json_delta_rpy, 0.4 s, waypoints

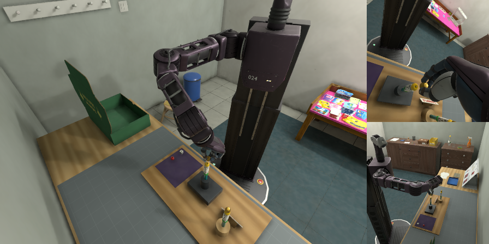R 476 -80 224, 13 -11 -98, -73 67 -17, 7, tips 13 30 104, 20 51 105, 5 49 105, -8 35 47, -18 35 43. Base. Camera 864 35 727, -67 -36 -65, -45 89 -2

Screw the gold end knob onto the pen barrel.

{"arm": {"position": {"x": -0.5, "y": -6.2, "z": -0.2}, "rotation": {"roll": -0.3, "pitch": 0.4, "yaw": 3.8}, "grip": 0.00, "thumb": {"thumb_x": -1.0, "thumb_y": 10.0, "thumb_z": -3.0}, "index": {"index_x": -0.9, "index_y": -5.4, "index_z": -1.7}, "middle": {"middle_x": 0.0, "middle_y": -6.1, "middle_z": -2.7}, "ring": {"ring_x": -1.0, "ring_y": 1.0, "ring_z": 0.0}, "little": {"little_x": 0.3, "little_y": 0.0, "little_z": 0.0}}}
